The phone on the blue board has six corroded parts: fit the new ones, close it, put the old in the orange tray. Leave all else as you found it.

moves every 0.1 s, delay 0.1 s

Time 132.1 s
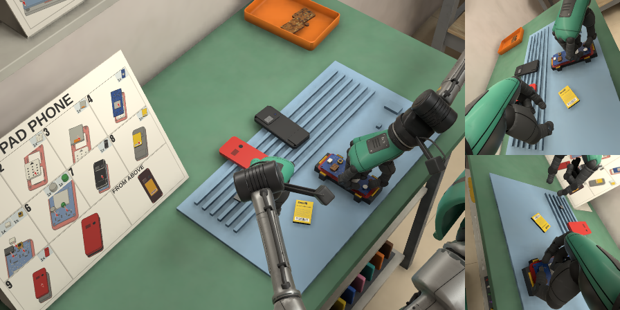C551 R562790459498600499400498491006t517532606i518562608m507543573r490542563l479539558e641727527 L520776440499600501474500404013t515473624i515433625m506456575r490460566l479461560e531733336

Rm500501501l500500501
Rr500499501
R500497500r500499501 L502500503499500499500t500498500i500502500
R500491500 L506500507499502496500t500495499i500505499m500500499r500500499l500500499
R500488500500497500500t500501500i500499499r500499501 L511500514498504493500t500498500i500502500m500500499r499500500
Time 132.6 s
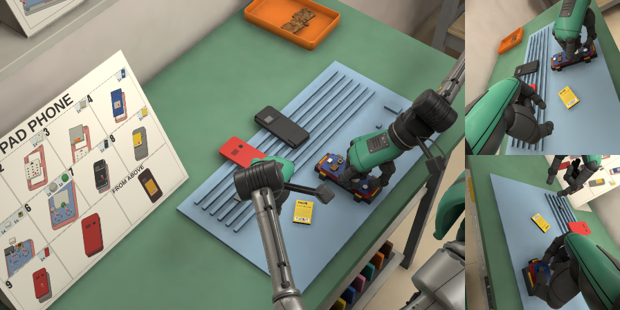C551 R562789459498600499400498491006t517532606i518562608m507544574r490541565l478539559e641726527 L521776441502600500473500404010t515471624i515435625m506456574r490460566l479461560e531734338

R500490501500491500500t501504499i501496498m500500498r500499499l501500498 L516499522497506490500t500499500i500501500
R501495502500484500500t500501500i500499500m499500500r500499501l501500500e504484505 L522499530495508487500t500496499i500504499m500500498r500500498l501499499
R502499503500478499500t500502499i500498499m500500499r500500499l500500499 L527500536493510484500t500501500i499500500m500500501r501500500l501500500
R502499503500473499500t500499501i500501501m500500502r500500501l500500501 L530500539492511482500t500497499i500504499m500500499r500500499
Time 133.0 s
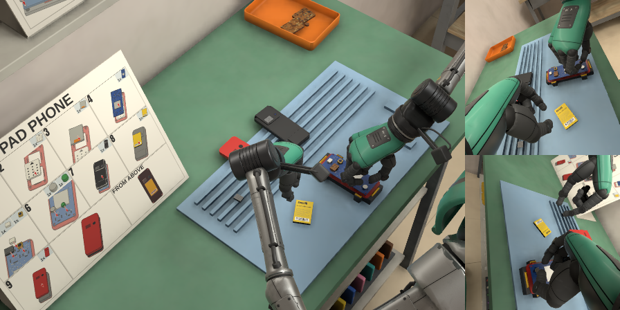C551 R562787459499600500404499472003t518534605i518560607m506544573r490540565l479539559e642721529 L529776451519598492463500407006t515468624i515438625m506457573r490460565l479461559e528743354

R503499502500471499500i500501501m500500501r500500501l500500501 L531500541492512482500t500501501i500499501m500500502r500500501l500500501
R503499502500470500500 L532501540491512483500t500498500i500502500m500500501
R503499502499469500500 L532502539491511484500t500496499i500503499m500500498r500499498l500500498
R502499502499469500500 L530506532492509486500t500500501i500499500m500500501r500500501l500500501
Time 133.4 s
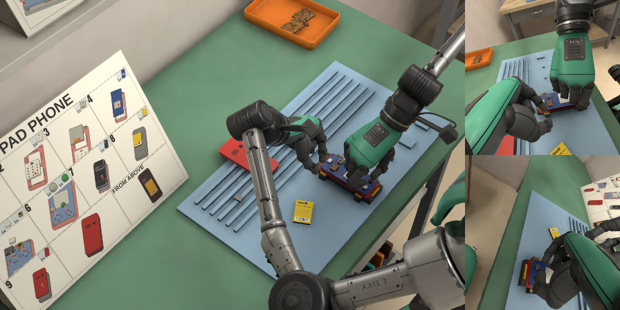C551 R563786460499600500423499436004t518533606i518561608m506544574r490540566l479539560e642713530 L543776467539589476448500414004t515467624i516439625m506457573r490460565l479461559e528748380

R502499502499469500500 L527513520494507490500t500502501i500498501m500500501r500500501l500500501
R503499501499469500500 L521517507496504494500l500500501
R503498500499468500500 L514516499t500501500
R503498500500468500500 L507511496
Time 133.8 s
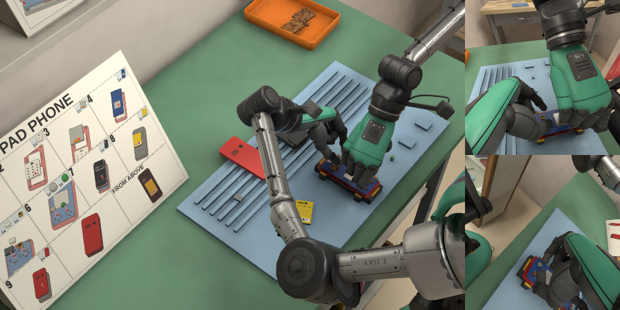C551 R564786461498600499456499410004t518533606i518561608m506544574r490540566l479539560e639713529 L552781472546582467443500418007t515469625i516437626m506457574r490460566l479461560e532751389

R502499501500469500500
R502499502500472500500e484506494
R502499502500475500500
R501499502500480500500
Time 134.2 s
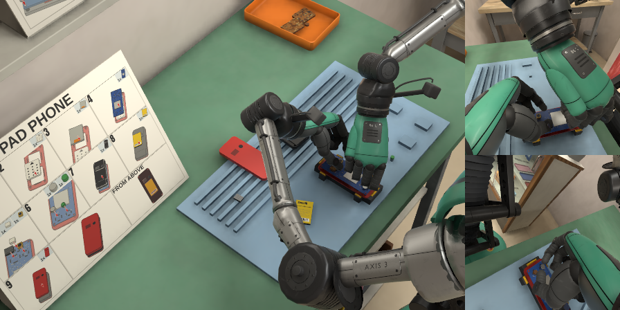C551 R564785462497600499494499400004t518533606i518561608m506544574r490540566l479539560e633716527 L552783471546583468443500418007t515469624i516437626m506457574r490460566l479461560e532752388

R501500501500486500500
R501500500500491500500
hold
L500500500
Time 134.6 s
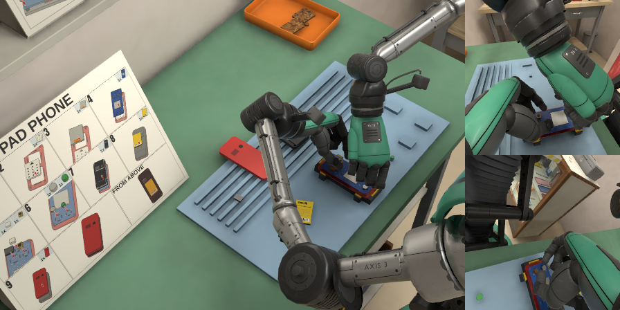C551 R565786462497600499508499400004t518533606i518561608m506544574r490540566l479539560e631717526 L552783471546583468443500418007t515469624i516437626m506457574r490460566l479461560e532752388

hold
hold
R499505500 L501503499
R499510500 L502507499
R500513500 L502511498
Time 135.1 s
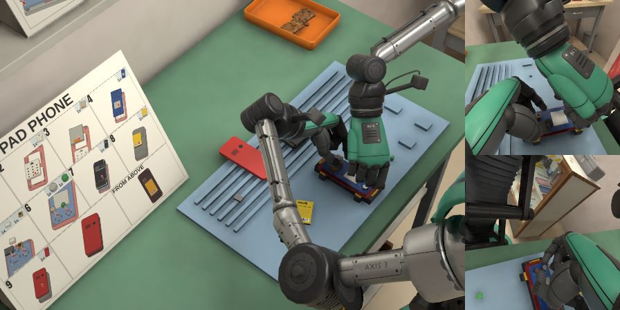C551 R564788462498600499508499400004t518533606i518561608m506544574r490540566l479539560e630718526 L552784471546583468443500418007t515469624i516437626m506457574r490460566l479461560e533752387

R500511500 L501511499
R500507499 L500510499
L500508500
L501507499
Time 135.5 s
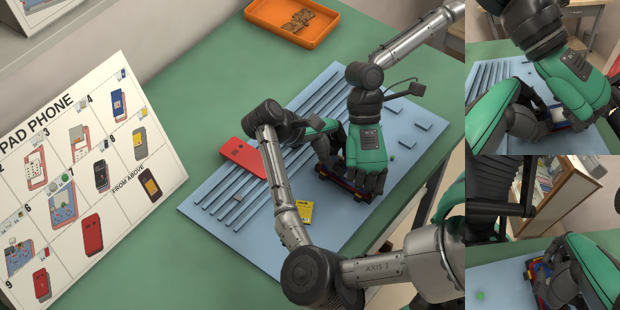C551 R564791462498600499508499400004t518533606i518561608m506544574r490540566l479539560e630720525 L552787471546583468443500418007t516469624i516437626m506457574r490460566l479461560e533753387

R500500501
Rt500505500i501495500 Li499500499
Lt498500500
Ri500495500 Lt497499500
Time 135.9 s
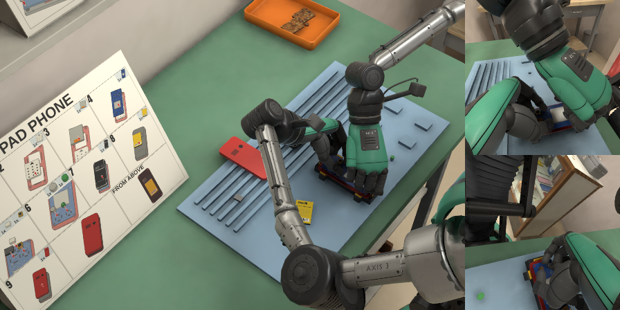C551 R564791462498600499508499400000t518536607i519558608m506544574r490540566l479539560e630720525 L552787471546583468443500418007t517469624i516438625m506457574r490460566l479461560e533753388

Rt500497500i500495500 Li499500500
Ri500495500 Lt498497499i500502500m500500499r500500499
Rt500499499i500499499 Lt498494498i500504499m500500497r500500497l500500498
Rt500502499i500498498m500500498r500500498l500500498 Ll501500497
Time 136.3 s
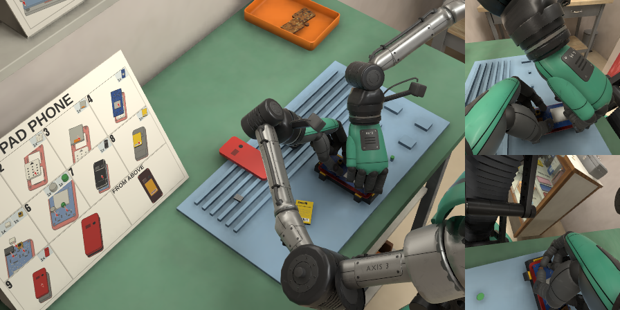C551 R564791461498600499508499400000t518534606i519554608m506544574r490540566l479539560e630720525 L552787471546583468443500418006t517468624i516438625m506456573r490460565l479461559e533753388

Rt500503499m500500497r500500497l501500497 Lm500500497r500500497
Rt500503499i500497499m500500497 Lm500500497r500500497l501499497
Rm500500497r500500497l501501497 L500506497499500501500
Rm500500497r500500497 Lm500500497r500499497
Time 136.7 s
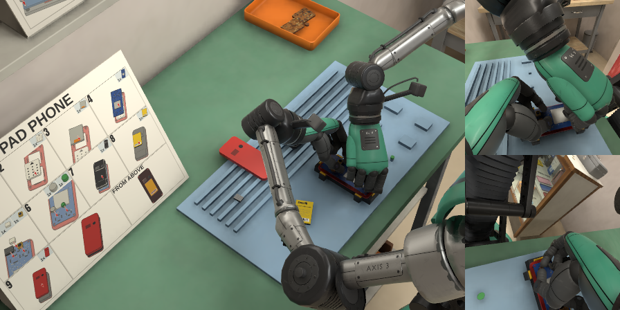C551 R564791462498600499508499400000t518536606i519554608m506544571r490540563l479539556e630720525 L553787471547583469443501418002t517464623i516440624m507456570r490460561l479460555e533753387

Rm500500497 Lt499499500m500500497l500499498
R500499500m500500497r500501498l500501498
R500497500e499495500 Lm500500498
R500494500i501497498
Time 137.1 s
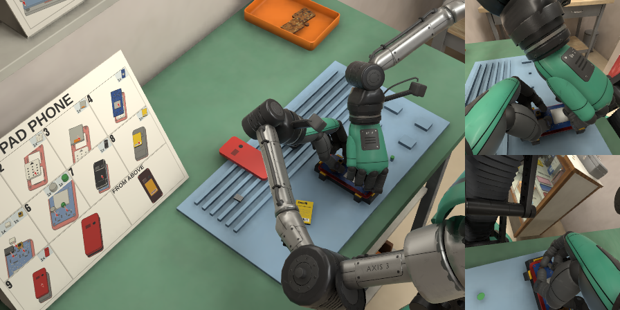C551 R564790462498600499508499400000t517536606i519554608m506544567r490541560l479541554e630719525 L553787471546583469443501418001t517464623i516440624m507456567r490459559l479459553e533753387

R499491500 Lr499499499
R500492500
hold
hold
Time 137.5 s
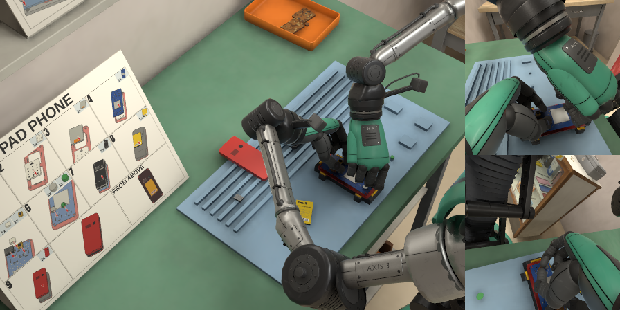C551 R565787462497600499508499400000t518536606i519554608m506544567r490541560l479541554e630717526 L553787471546583469443501418001t517464623i516440624m507456566r490458559l479459553e533753387

hold
L500500498
R499498500 L498493498t499502500i500500501m500500502r500500502l501500501
R499492500 L493483501t499507501i500496501m500502504r500500503l501501504
R499485502500501500500 L485475502501498502500t499510502i499492501m499500507r500500504l500501504
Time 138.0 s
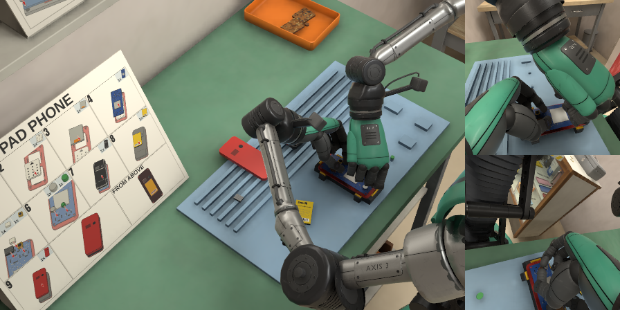C551 R564786462498600499508499400000t518536606i519554608m506544567r490541560l479541554e630717526 L552784471546583468443500418003t516466623i516439625m507457568r490458560l479459555e533752387

R497480512500506500500 L476477491505495507500r500500504l500500503e486488481
R495479524500513500500 L469483475508491513500r500500502l500500502
R491484539499521499500e525490510 L466490462510489516500t500502500m500500502r500500502
R488490549498527500500e528493509 L466493457510488518500
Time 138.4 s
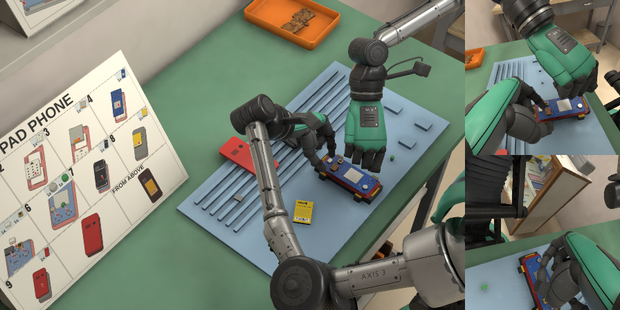C551 R562779471498600499492499400000t518536606i519554608m506544567r490541560l479541554e636713529 L540777464535591480452500412014t515473625i515433625m506456573r490459564l479460558e528748373

R487497556498530500500e529496508 L466495456509488519500r500501501l500501501
R487500557498530500500e527498506 L466496457508488520500r500501501
R487501557499530500500 L470497461507489518500
R487500557499530501500 L474498467506491515500
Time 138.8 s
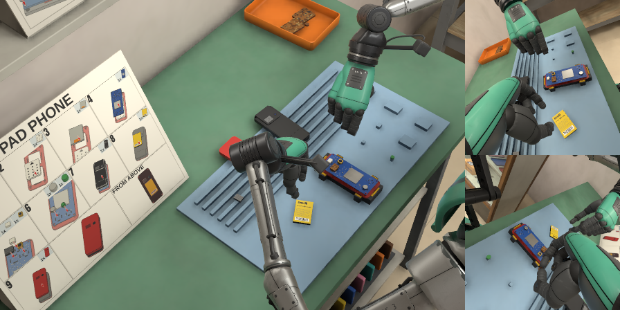C551 R556778493497600497453496412000t517536606i519554608m506544567r490541560l479541554e647712531 L526776447511599496467500405014t515474624i515432625m506457574r490459565l478461559e529740347

R487501557499530501500 L481499476504493511500
R487501557499530501500 L487499484502495508500
R486501557499530501500e509496501 L494499492
R486500557500531502500e506494501
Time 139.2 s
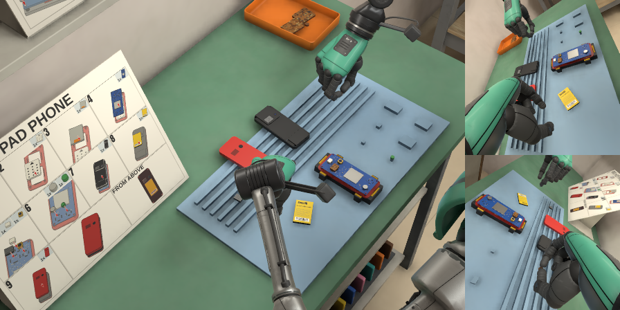C551 R551778516494600496421493439000t518536606i519554608m506544567r490541560l479541554e652712532 L520775440499600500475500403014t515474624i515432625m506457574r490460566l478461559e531732336

R486500557500531502500e502494501
R487500557500530502500
R487500557500530502500 L500500500
R486500557501530502500
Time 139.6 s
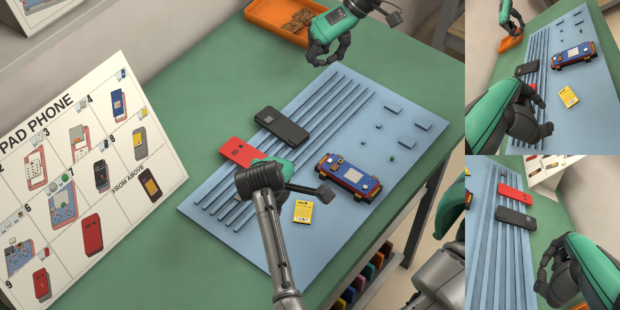C551 R546778540491600497403490477000t517536606i519554608m506544567r490541560l479541554e652711532 L520775440500600500474500403014t515474624i515432625m506457574r490460566l478461559e531733336

R486500556501531502500
R486500556501530502500e481492498
R486502555502529502500
R487505552502528501500
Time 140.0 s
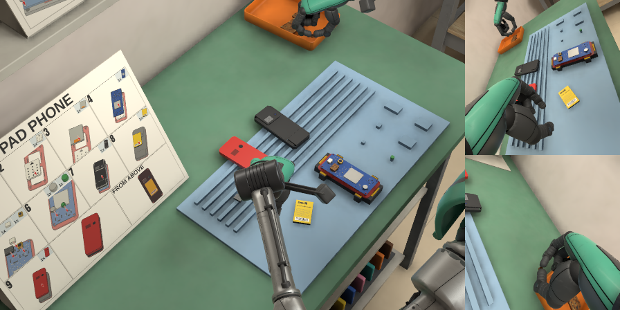C551 R540778562488599501402488517000t518536606i519554608m506544567r490541560l479541554e646709531 L520775440500600500474500403014t515474624i515432625m506457574r490460566l478461559e531732336

R489511545502525501500
R490517537502520501500t501503499i500497498r499501499
R493525523502512501500
R496529510501506500500
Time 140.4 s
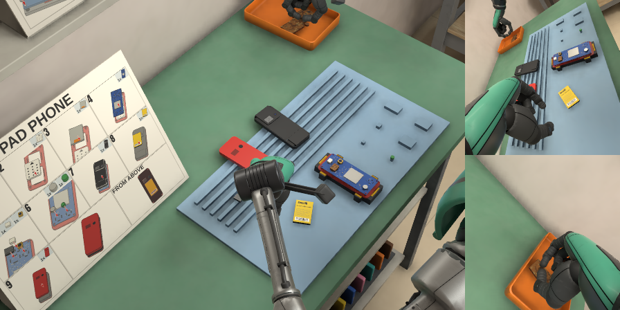C551 R536784577487599505411486543000t518536606i519554608m506544567r490542559l479541553e635712528 L520776440500600500474500403014t515474624i515432625m506457574r490460566l478461559e531732336

R499526502501502500500
R499520499t500502499i500498499
R500511499t500501500i500499500
Rt500499500i500501500
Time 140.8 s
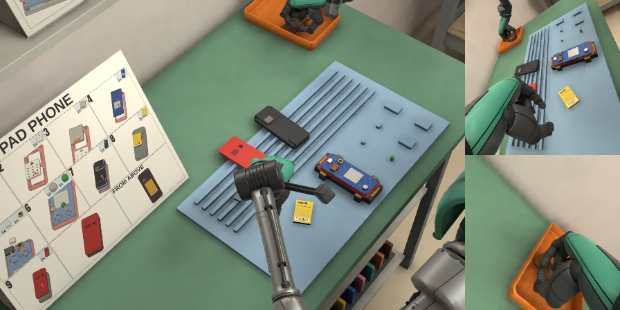C551 R536793578487599505412486545000t518536606i519554608m506544567r490542559l479541553e632718527 L520776440500600500474500403014t515474624i515432625m506457574r490460566l478461559e531733336

Rt500498500i500502500
Rt500497500i500503500
Rt500497500i499506500m500500502r500500502l500500502
Rt500499500r500499505l500498503
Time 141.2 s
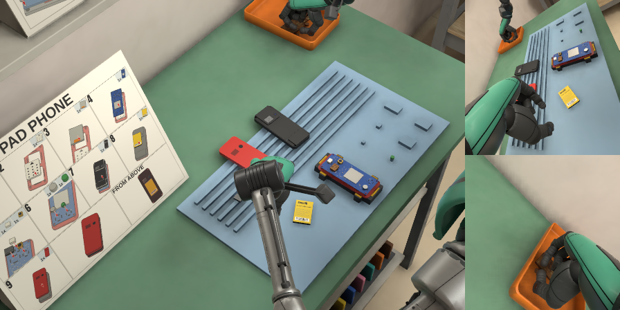C551 R536793578487599506412486545003t518533606i519557608m506544567r490542559l479541554e633718527 L520776440500600500474500403014t515474624i515432625m506457574r490460566l478461559e531732336

Rm500500502
Rm500500502r500499504l501498503
Rm500500502r500500502l501500502
Rm500500502r500500502
Rm500500502l500500501
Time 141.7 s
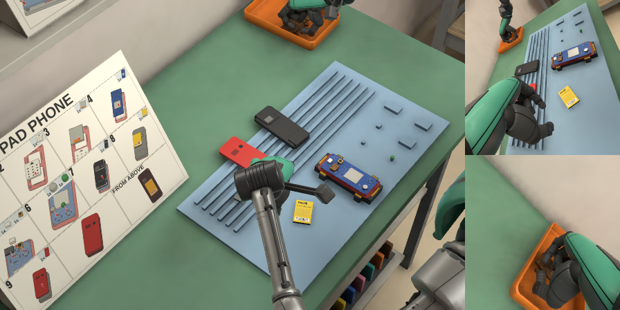C551 R536793578487599506412486545004t518533606i518561608m507543571r490540566l479539559e633718527 L520776440500600500474500403014t515474624i515432625m506457574r490460566l478461559e531733336

Rm500500502l500500501
Rm500500502l500500501
R500497500m500500502
R500491500m500500502
R500485500e502488503
R500482500e503485503
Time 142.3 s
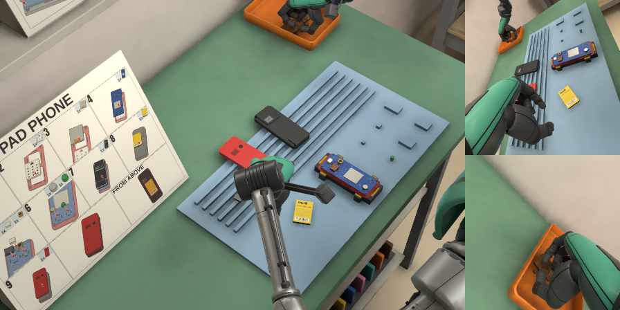C551 R536790578487599506412486545004t518533606i518561608m507543574r490540566l478539559e633715527 L520776440500600500474500403014t515474624i515432625m506457574r490460566l478461559e531733336

R501477498500499500500
R504471494500497500500
R509471483500493499500i500501500
R515478466499487498500
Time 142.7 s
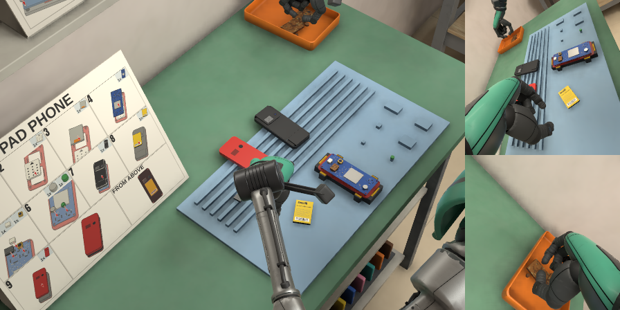C551 R537780575487599506410486541004t518533606i518561608m507543574r490540566l478539559e638708530 L520776440500600500474500403014t515474624i515432625m506457574r490460566l478461559e531733336

R520488453499482498500
R522494448499479498500e535493506
R522499447499479498500e533495503
R522500447498479498500e528498502
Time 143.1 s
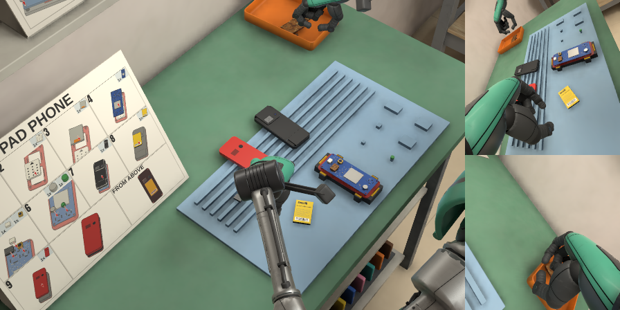C551 R546776556489599503402488516005t518533606i518562608m507543574r490540566l478539559e652704532 L520775440500600500474500403014t515474624i515432625m506457574r490460566l478461559e531732336

R522500447498479498500e526501501
R522500447499478498500e524501500
R522500447499478498500
R522500447499479498500
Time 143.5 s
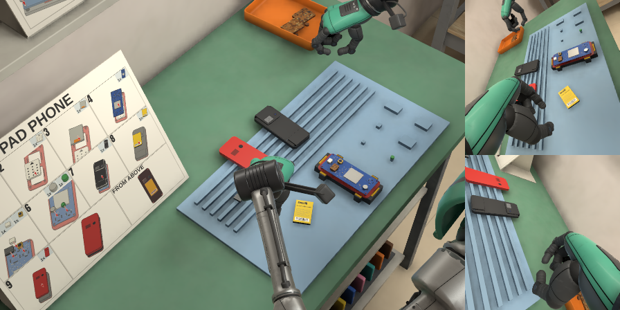C551 R555777535491600500401491488005t518533606i518562608m507543574r490540566l478539559e662704532 L520775440500600500474500403014t515474624i515432625m506457574r490460566l478461559e531732336

R522500447499479497500
R522499447500479498500
R522500447500478498500e510501499
R522500447500479498500e505500499
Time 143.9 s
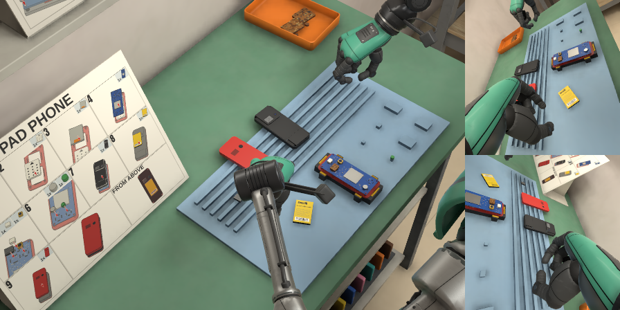C551 R564777514494600499408494461005t518533606i518562608m507543574r490540566l478539559e668705532 L520776440500600500474500403014t515474624i515432625m506457574r490460566l478461559e531732336

R522500448500479498500e504498500
R522500448500479498500
R522504448501479498500
R521507449501479498500
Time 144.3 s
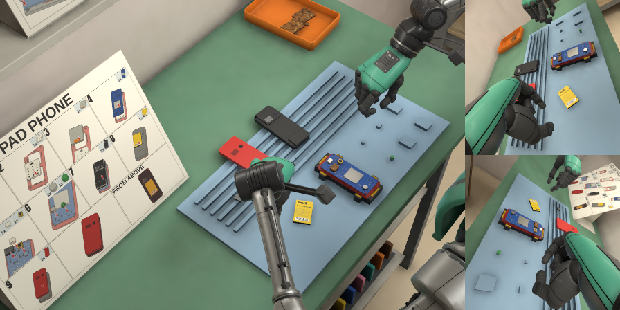C551 R573777494496600500423497436005t518533606i518562608m507543574r490540566l478539559e669705532 L520776440500600500474500403014t515474624i515432625m506457574r490460566l478461559e531733336

R518515458500483499500
R512524473500489499500
R506527487500495500500e490506501
R502523495
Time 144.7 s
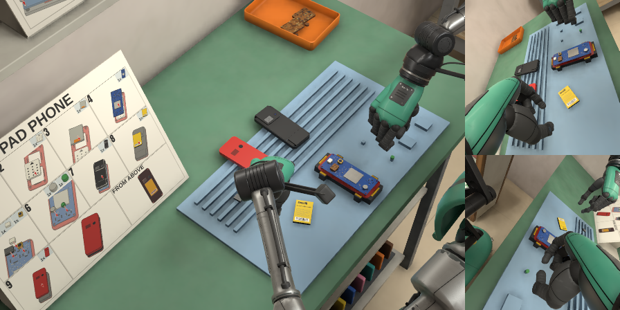C551 R578786481498600500435499424005t518533606i518562608m507543574r490540566l478539559e665708532 L520776440500600500474500403014t515474624i515432625m506457574r490460566l478461559e531733336

R500514500
R500507500
hold
hold
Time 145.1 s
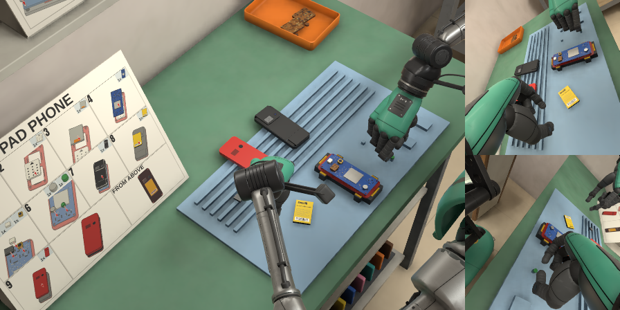C551 R578789481497600500435498424005t518533606i518562608m507543574r490540566l478539559e663708532 L520776440500600500474500403014t515474624i515432625m506457574r490460566l478461559e531733336

hold
R501505500
R501510500
R501513500
R500511501
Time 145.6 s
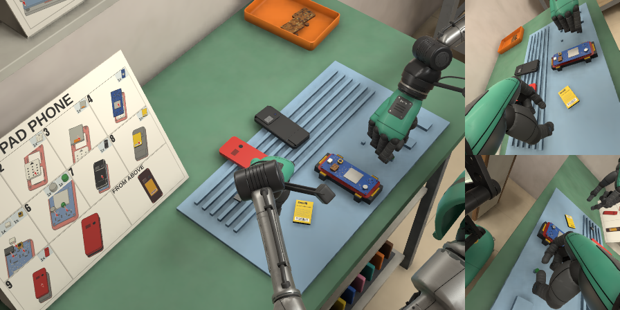C551 R578792481497600500435498424005t518533606i518562608m507543574r490540566l478539559e663710532 L520776440500600500474500403014t515474624i515432625m506457574r490460566l478461559e531733336

R500507500
hold
hold
Rt499503500i500497500
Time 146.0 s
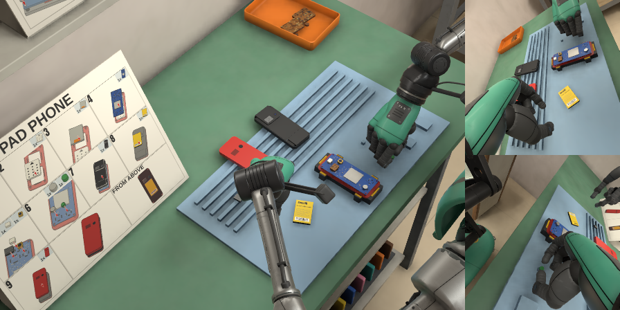C551 R578794481497600500435498424005t518533606i518562608m507543574r490540566l478539559e662711532 L520776440500600500474500403014t515474624i515432625m506457574r490460566l478461559e531733336

Rt500505500i501495500
hold
Ri500495500
Ri500495500
Rt500496500i500499500
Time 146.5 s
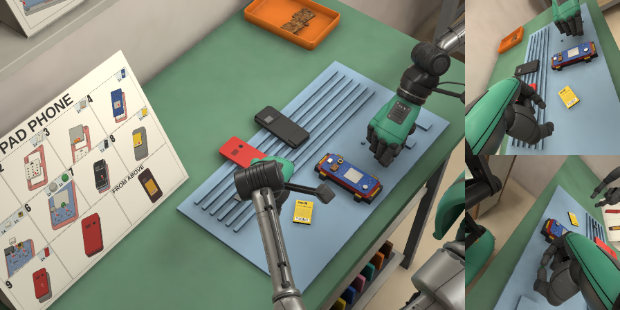C551 R578794481497600500435498424000t518537606i518556608m507543574r490540566l478539559e662711532 L520776440500600500474500403014t515474624i515432625m506457574r490460566l478461559e531733336

Rt500499498i500498498m500500499r500500499l501500499
Rt500501498m500500497r500500497l501500497
Rt500503499i501497499
Rm500500497r500500497
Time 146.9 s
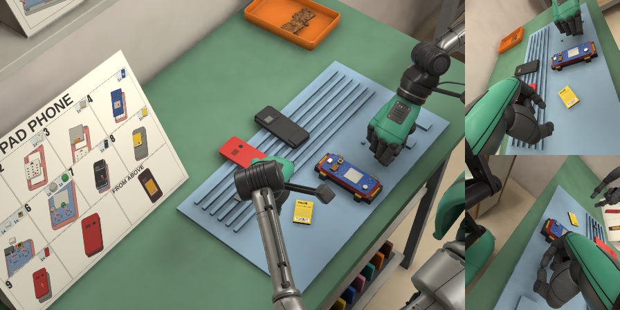C551 R578794481497600500435498424000t518536605i519555607m507543572r490540564l479539557e662711532 L520776440500600500474500403014t515474624i515432625m506457574r490460566l478461559e531733336

R500499500m500500497r500500497l500501498
R500497500r500501498
R500494500r500501498
R500492500
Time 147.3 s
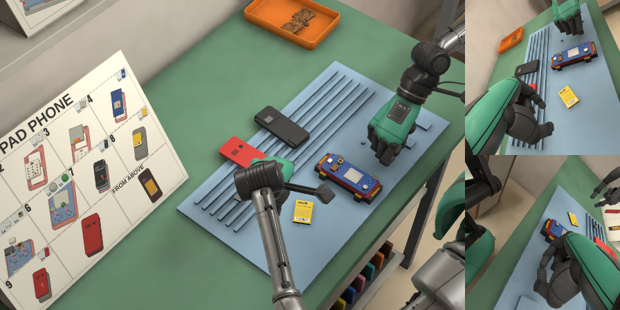C551 R578794481497600500435498424000t518536606i519554608m507544569r490541561l479540555e663710532 L520776440500600500474500403014t515474624i515432625m506457574r490460566l478461559e531733336

R500493500
R500496500
hold
hold
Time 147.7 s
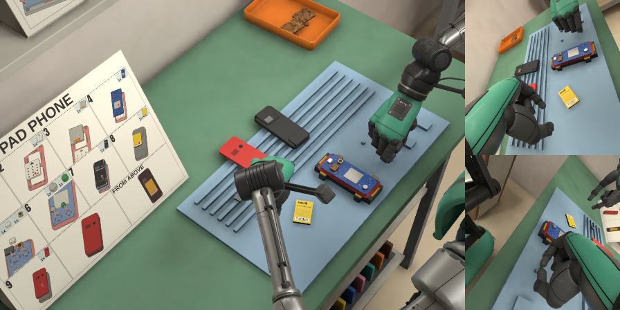C551 R578791481497600500435498424000t518536606i519554608m507543569r490541560l479540555e663710532 L520776440500600500474500403014t515474624i515432625m506457574r490460566l478461559e531733336

R500493501
R499486500500499500500
R497480496500493500500
R494481491500486499500
